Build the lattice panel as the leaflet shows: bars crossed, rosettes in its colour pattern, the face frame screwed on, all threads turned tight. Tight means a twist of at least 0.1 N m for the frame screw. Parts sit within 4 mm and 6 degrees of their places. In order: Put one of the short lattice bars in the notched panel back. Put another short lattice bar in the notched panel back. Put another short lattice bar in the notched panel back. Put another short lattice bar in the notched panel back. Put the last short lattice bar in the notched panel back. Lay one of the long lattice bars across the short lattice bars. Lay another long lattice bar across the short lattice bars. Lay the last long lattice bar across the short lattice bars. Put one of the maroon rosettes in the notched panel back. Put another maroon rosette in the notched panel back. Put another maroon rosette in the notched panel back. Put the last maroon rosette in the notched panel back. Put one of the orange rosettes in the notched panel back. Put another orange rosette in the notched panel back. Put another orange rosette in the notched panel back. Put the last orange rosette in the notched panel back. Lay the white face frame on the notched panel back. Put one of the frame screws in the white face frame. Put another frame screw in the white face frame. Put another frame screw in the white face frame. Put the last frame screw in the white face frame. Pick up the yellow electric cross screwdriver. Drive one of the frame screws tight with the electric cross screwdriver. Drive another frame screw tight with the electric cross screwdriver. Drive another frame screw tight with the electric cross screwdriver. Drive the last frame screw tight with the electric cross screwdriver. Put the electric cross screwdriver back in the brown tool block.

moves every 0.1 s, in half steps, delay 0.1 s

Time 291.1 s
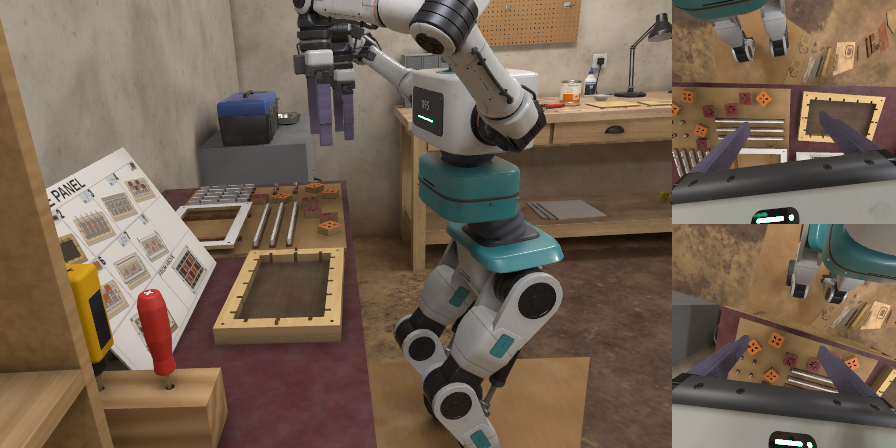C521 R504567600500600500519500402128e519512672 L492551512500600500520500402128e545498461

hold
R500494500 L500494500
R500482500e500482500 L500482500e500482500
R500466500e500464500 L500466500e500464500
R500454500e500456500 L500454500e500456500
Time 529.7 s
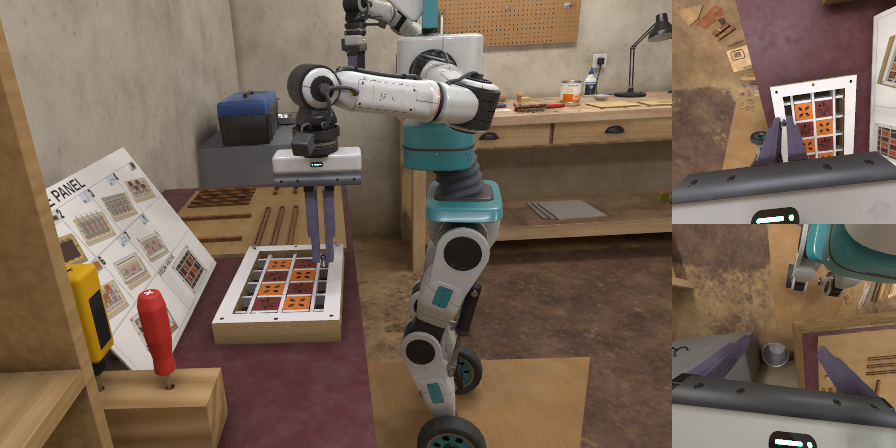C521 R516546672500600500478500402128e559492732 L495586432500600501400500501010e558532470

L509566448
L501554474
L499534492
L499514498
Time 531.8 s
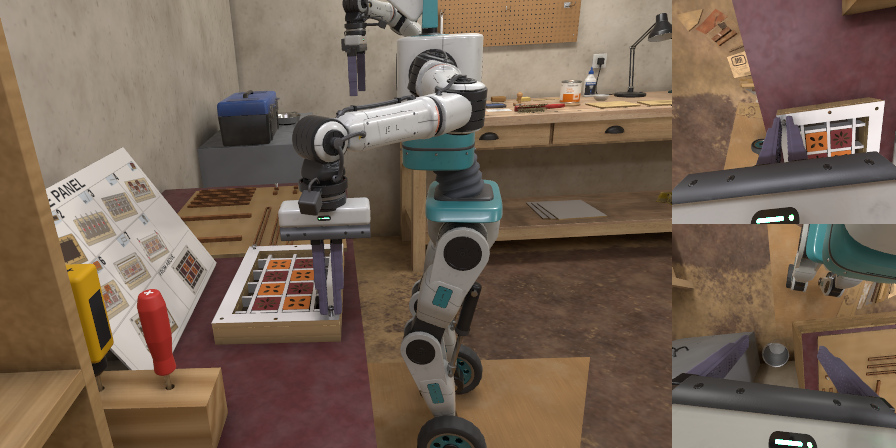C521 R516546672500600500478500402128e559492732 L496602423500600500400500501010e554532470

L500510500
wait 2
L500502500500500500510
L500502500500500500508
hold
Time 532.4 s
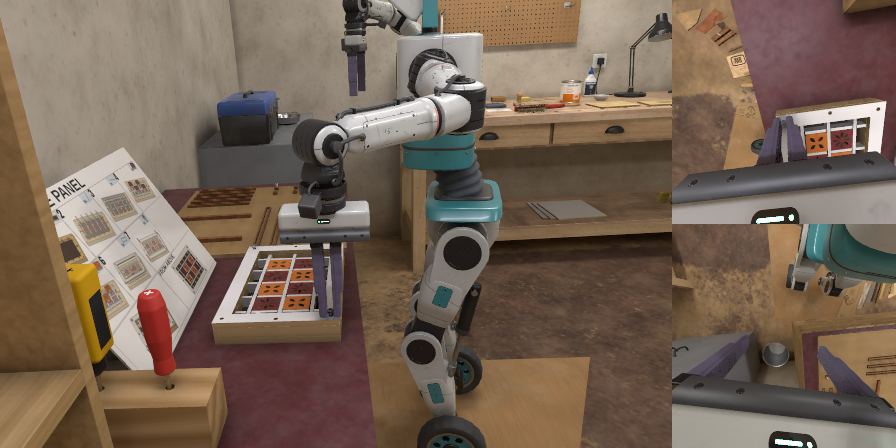C521 R516546672500600500478500402128e559492732 L496603423500600500400500501010e554532470

hold
hold
hold
L502494499
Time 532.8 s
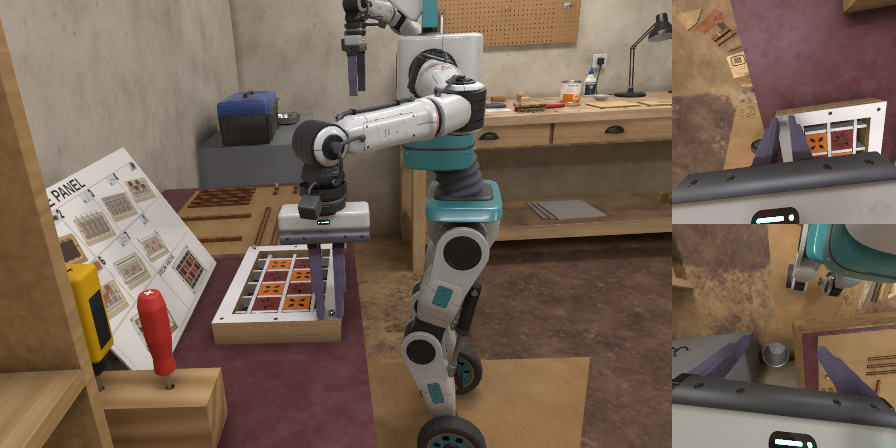C521 R516546671500600500478500402128e559492732 L496603423500600500400500501018e554532470

L500482500
L498474511
L492472537
L485476565502500499504
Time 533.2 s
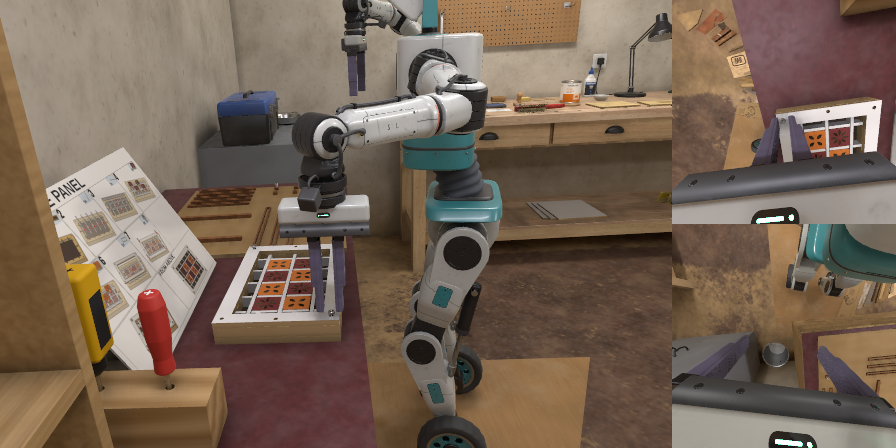C521 R516546671500600500478500402128e559492732 L496599424500600500400500501018e556532470

L478480588
L475482604503500501500
L475484609504500501500e513512502
L477486610506500500500
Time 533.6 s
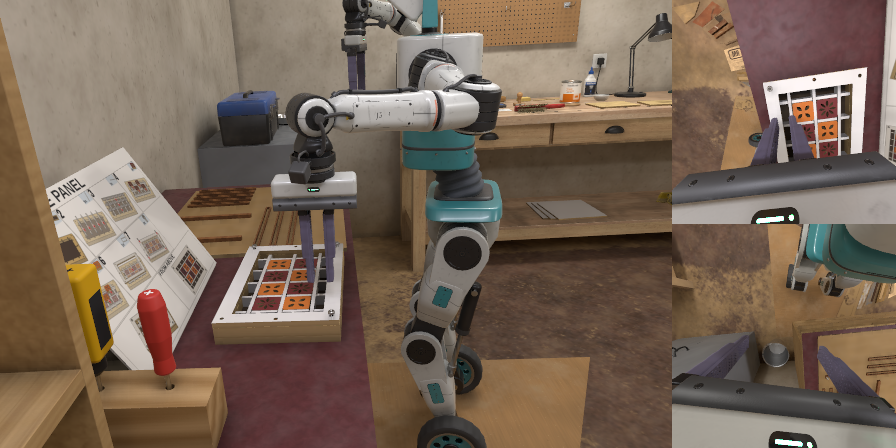C521 R516546671500600500478500402128e559491732 L491595441500600500400500501022e560533471

L475488610508500499500
L475490610508500499500
L473490611506500500500
L473490611508500499500e474498499
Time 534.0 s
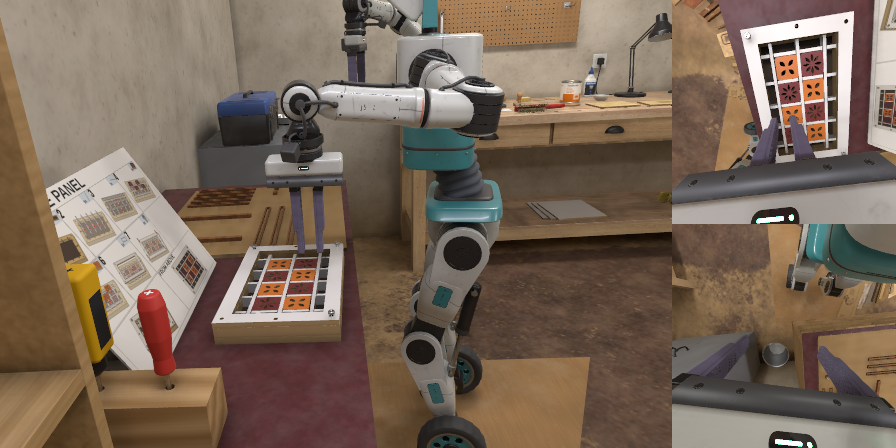C521 R516546672500600500478500402128e559492732 L486592465500600504400499501022e560533471

L475490610508500499500e466500499
L473490609508500499500
L473490609508500499500
L475490610508500499500
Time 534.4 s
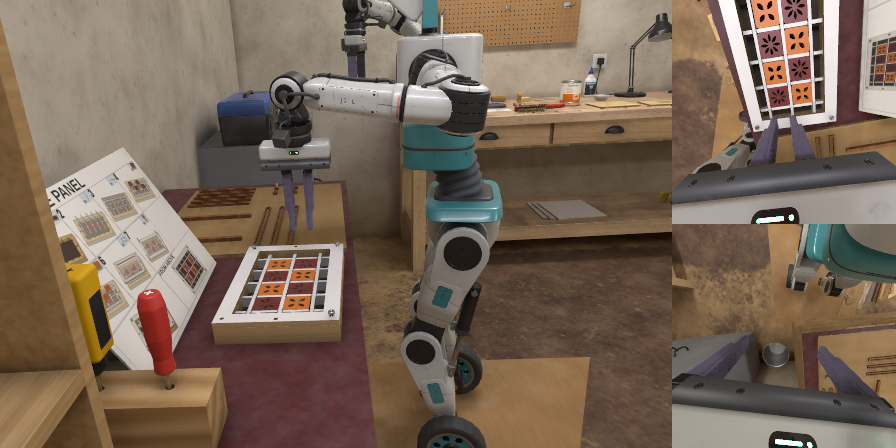C521 R516546671500600500478500402128e559492732 L480590488500600508400500501022e554532470

L475490610509500501500
L475490610509502501500
L475490610508502499500
L475490609508500499500
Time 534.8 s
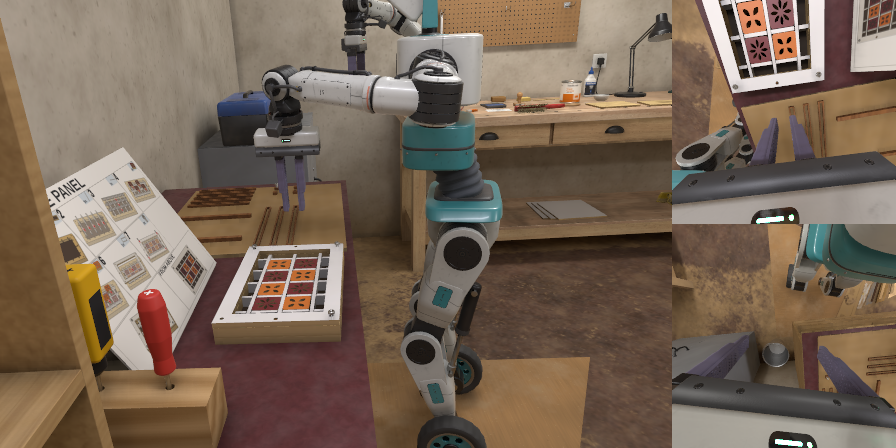C521 R516546671500600500478500402128e559492732 L474588512500599513400500502022e542528471

L475490609509500501500
L477490610509500501500
L477492610506500500500e427474532
L477494610506500500500e426470537
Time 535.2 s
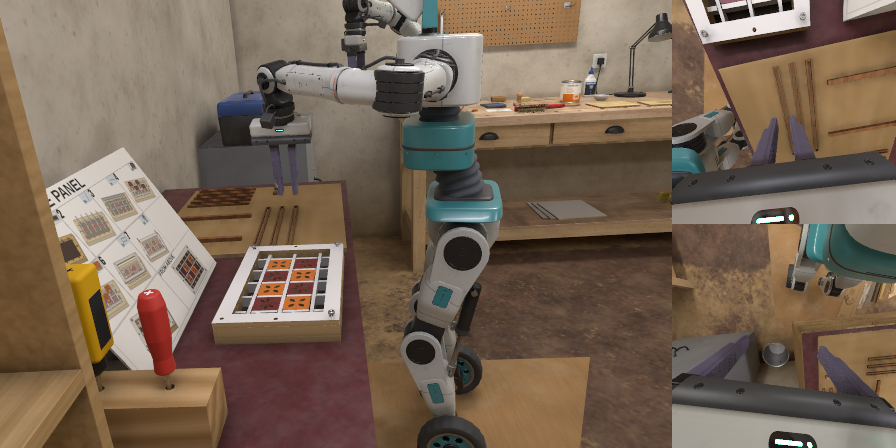C521 R516546671500600500478500402128e559492732 L469586536500598519400500502022e526524475

L475492609509500501500
L477494608508500499500
L477494610506500500500
L475494610506500500500
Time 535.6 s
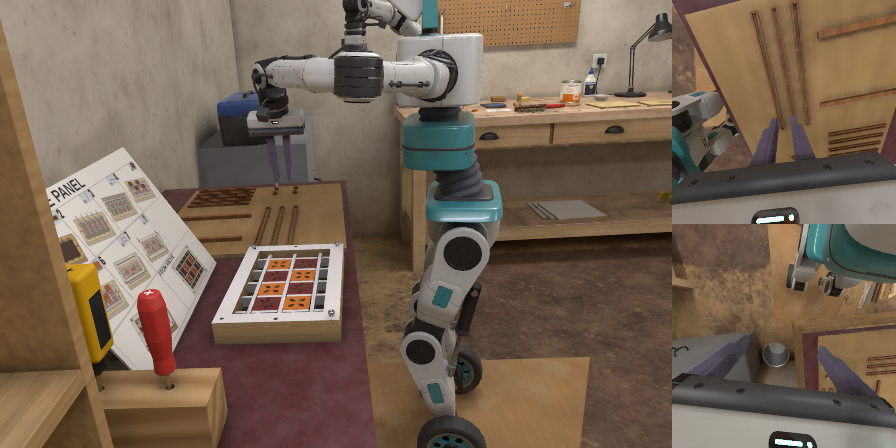C521 R516546671500600500478500402128e559492732 L463584563501597523400500502022e505517489

L475494610507500502500
L477496608507500502500e441484572
L477498608506500500500e444486577
L477500610506500500500e448492582
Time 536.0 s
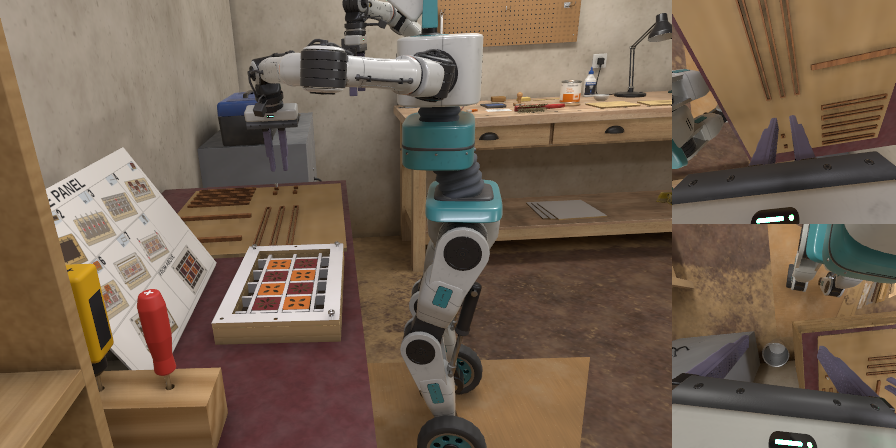C521 R516546671500600500478500402128e559492732 L458583584501596527400500502022e494515500

L477506610e453500584
L477512608504500501500e458506587
L476522606507500502500e465512587
L479536597e472516584
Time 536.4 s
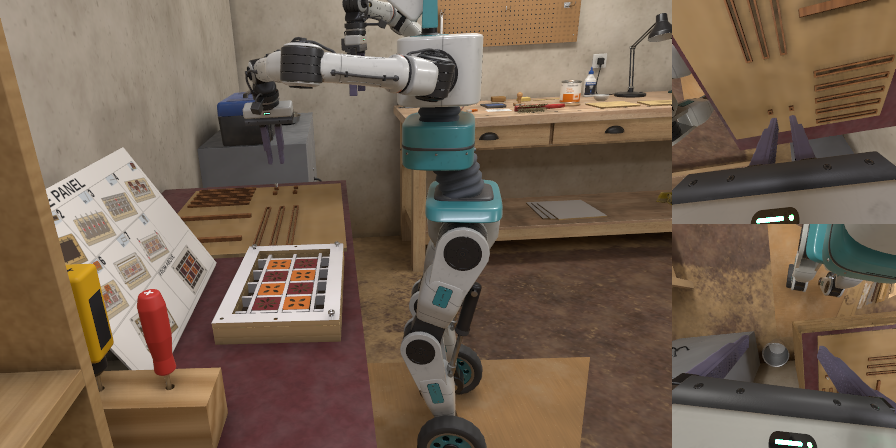C521 R516546672500600500478500402128e559491732 L453585611502595530400501502022e481515525

L482554581
L487560560503500501500
L492552531
L494534508
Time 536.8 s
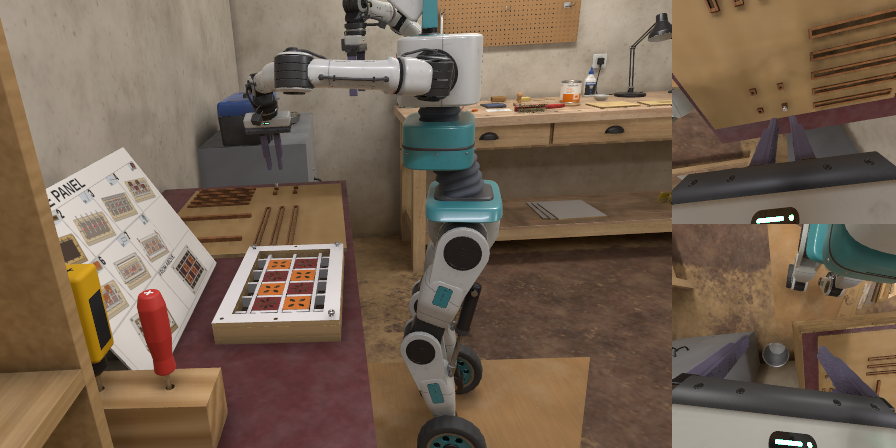C521 R516546672500600500478500402128e559492732 L449596627502595532400501502022e478522538

L498516501
hold
L499500498
hold
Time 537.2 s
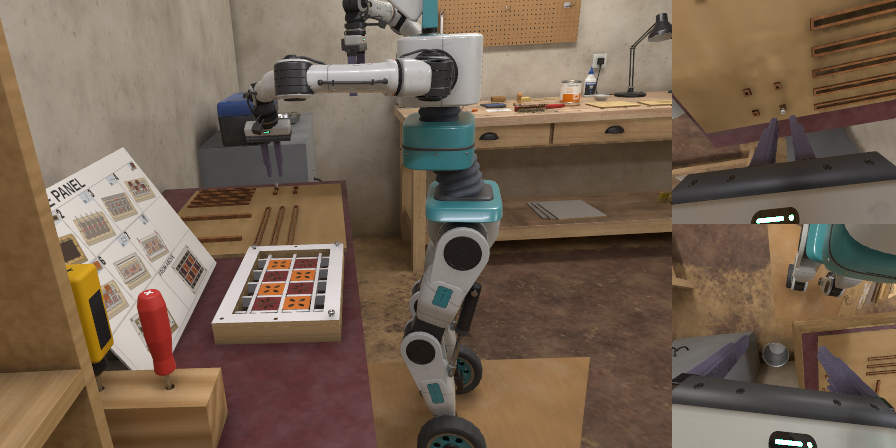C521 R516546671500600500478500402128e559492732 L449599628501595532400500502022e478523538

L499506498
L500522500
L500534500
L500534500
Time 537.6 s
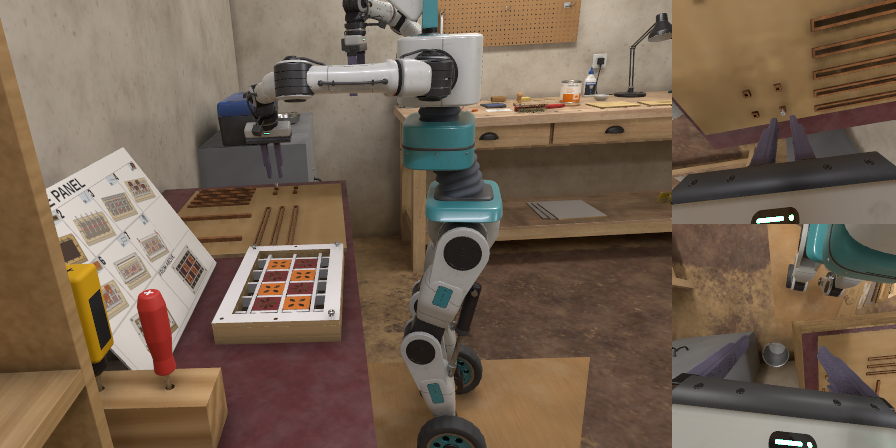C521 R516546672500600500478500402128e559492732 L449601627501595532400500502022e478524538

L500528500
hold
hold
L500500500500500500478
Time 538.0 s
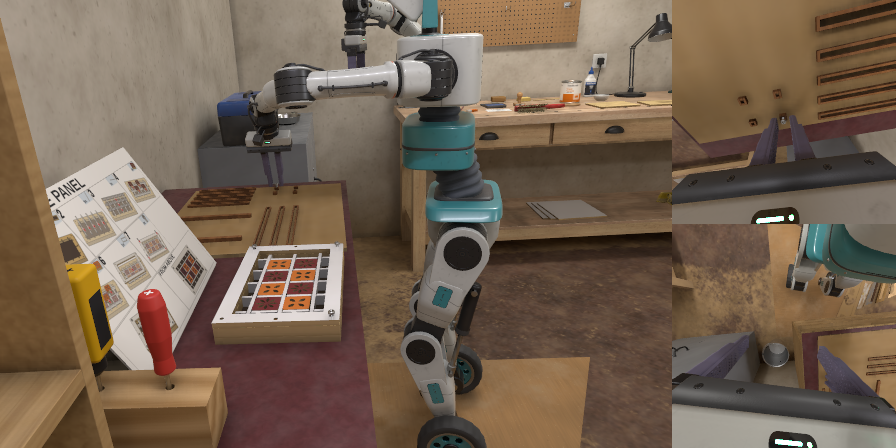C521 R516546672500600500478500402128e559492732 L449607627501595532400500502022e478527538

hold
hold
hold
hold
hold
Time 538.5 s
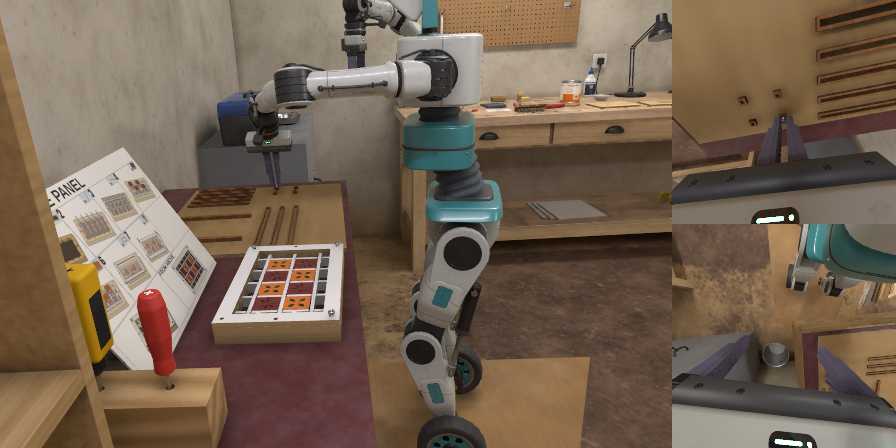C521 R516546672500600500478500402128e559492732 L449607627501595532400500502010e478527538

L500498500
L500488500
L502478499e501482497
L501468491
L501462478500498500500
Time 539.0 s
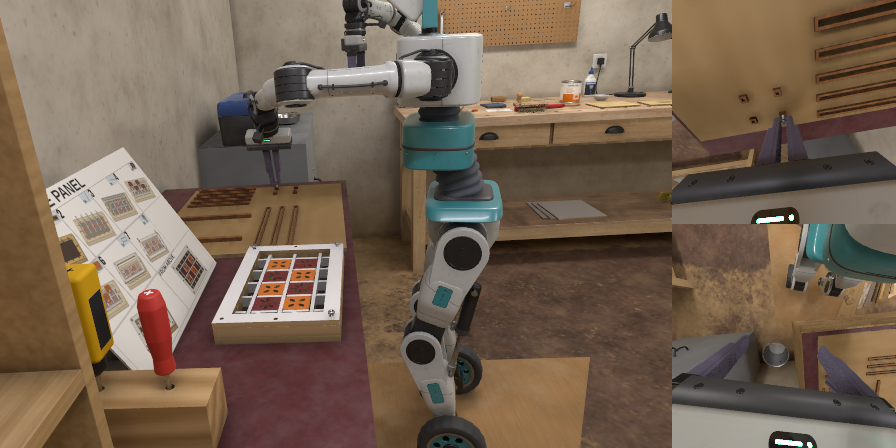C521 R516546671500600500478500402128e559492732 L449605627501595532400500502010e478525538

L500454451500494500500
L499450424500490500500
L499450407499486498500e527468414
L501454400499482498500
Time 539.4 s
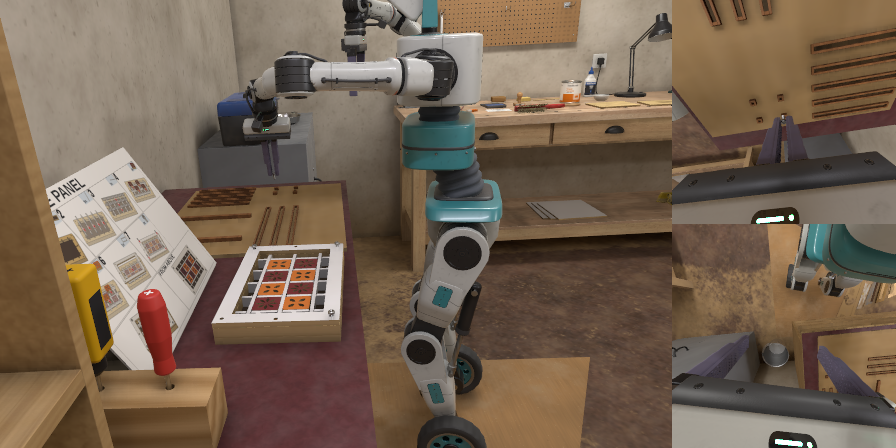C521 R516546672500600500478500402128e559492732 L449594615498594533400499496010e482518523

L499462396499480498500
L501468394499478498500
L500478392500474500500e554492413
L499486390500472500500e560496417
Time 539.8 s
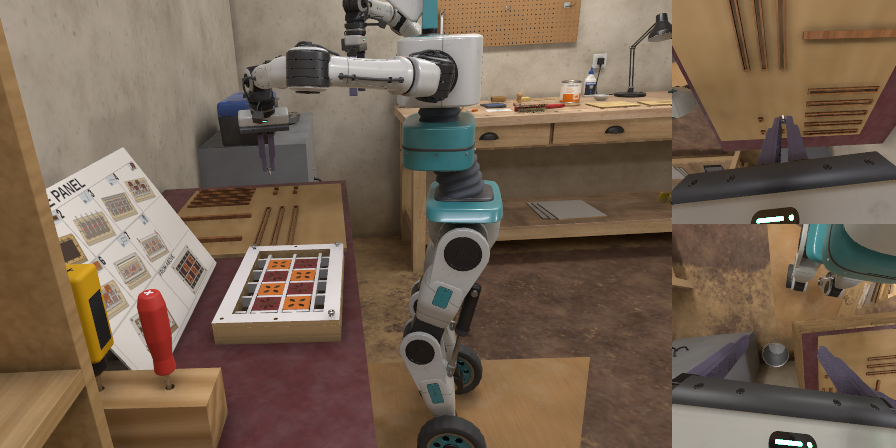C521 R516546671500600500478500402128e559492732 L449586595494594533402500483010e489516507

L499494390499472498500
L501500387499470498500
L501504387500468500500
L501508387498468501500
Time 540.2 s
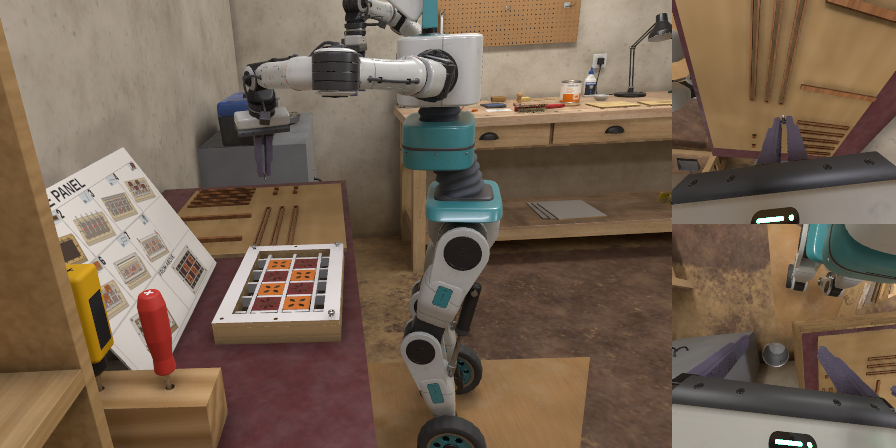C521 R516546672500600500478500402128e559492732 L449585568486594531409500459010e508519486

L501512389497468499500
L499514390499466498500
L499512388499464498500
L501512387498464501500
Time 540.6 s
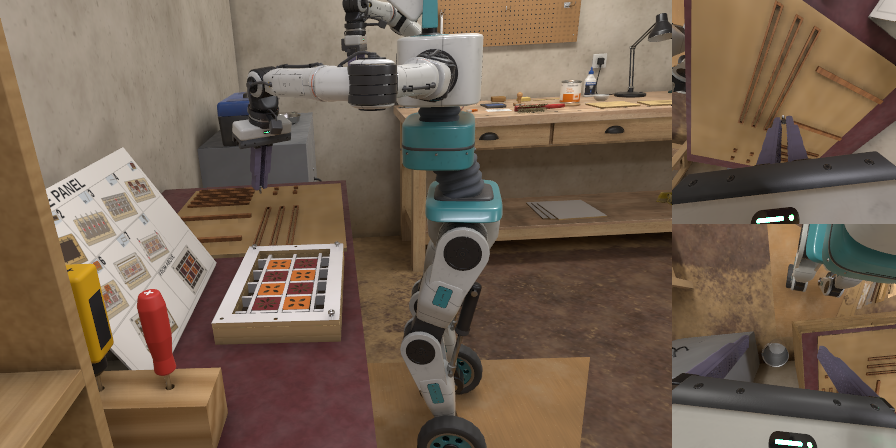C521 R516546672500600500478500402128e559492732 L450587546480594527420501440010e520522479

L501510387498464501500
L501510387500464500500
L500506386499466498500
L500502386497466499500
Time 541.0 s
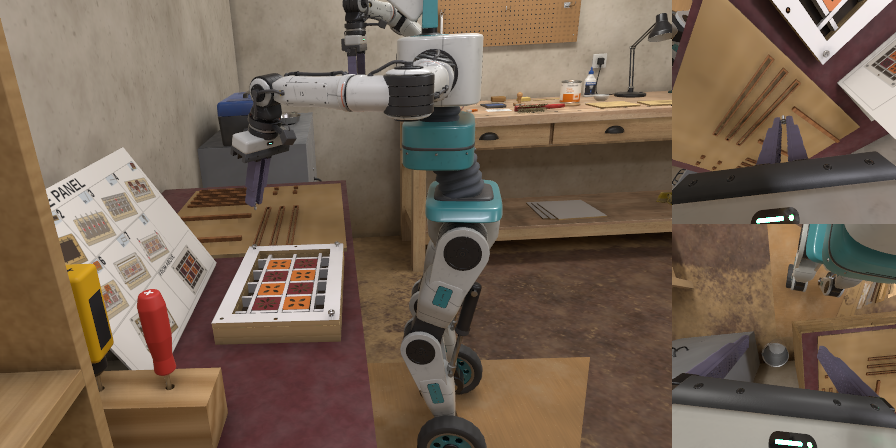C521 R516546672500600500478500402128e559492732 L450589522474594521439501420010e534526473

L498498386498464501500e542516494
L499496388498464501500e537516496
L501492387498466501500e527512497
L500490386500466500500e525508498
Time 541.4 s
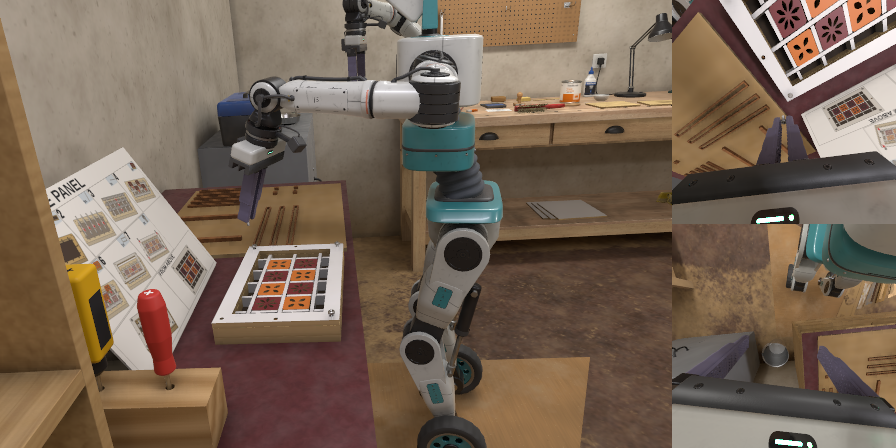C521 R516546672500600500478500402128e559492732 L450589497470594513462500407010e544529471

L500490386500468500500e516506498
L501488387498470501500e508504499
L501488387497470499500
L501488387497470499500
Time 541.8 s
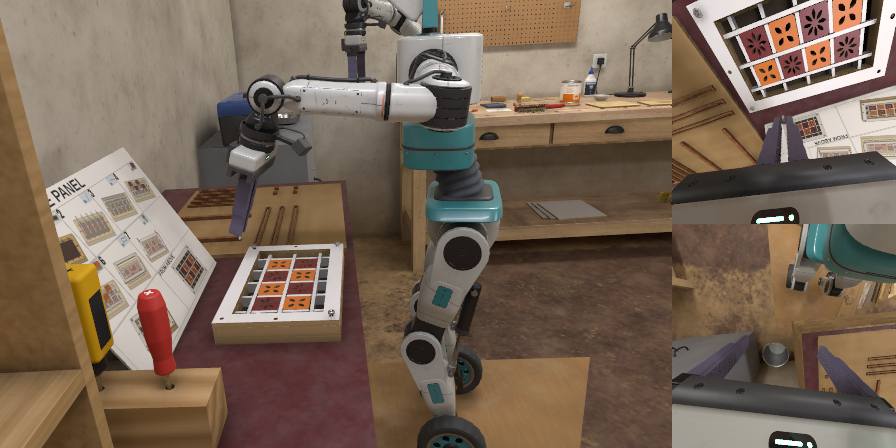C521 R516546672500600500478500402128e559492732 L451586469467594505488501401010e547531471

L501490387498472501500
L499494388498474501500
L499506388498478501500
L499518390497480499500
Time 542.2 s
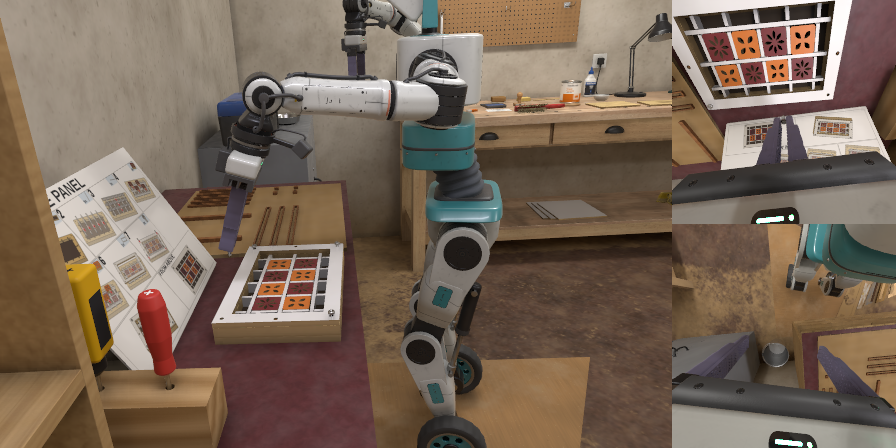C521 R516546672500600500478500402128e559492732 L451584447467595499507501400010e544529471

L500540403497482499500
L499560420498486501500
L500558447498492501500
L501544472498496501500
